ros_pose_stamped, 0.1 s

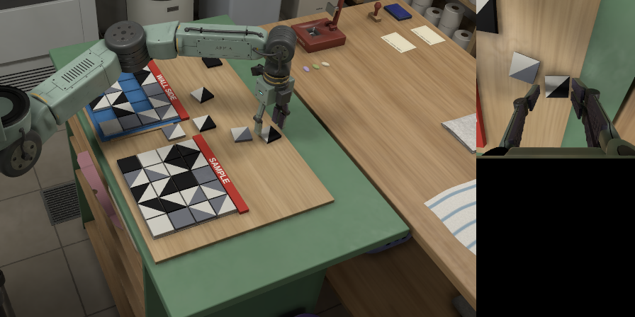R 857 -38 54, -1 0 -100, 99 15 -1, 56. Base. Camera 192 -1008 1081, 37 61 -70, 89 -45 8
pose: {position: {x: 0.8575, y: -0.0377, z: 0.0541}, orientation: {x: -0.650, y: -0.760, z: 0.003, w: 0.003}}
gripper: {position: 0.0564}
base: {forward: 0.0000, left: 0.0000, turn_left: 0.000}

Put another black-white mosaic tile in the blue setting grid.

pose: {position: {x: 0.8613, y: -0.0409, z: 0.0511}, orientation: {x: -0.649, y: -0.761, z: 0.000, w: 0.000}}
base: {forward: -0.0001, left: -0.0001, turn_left: 0.000}
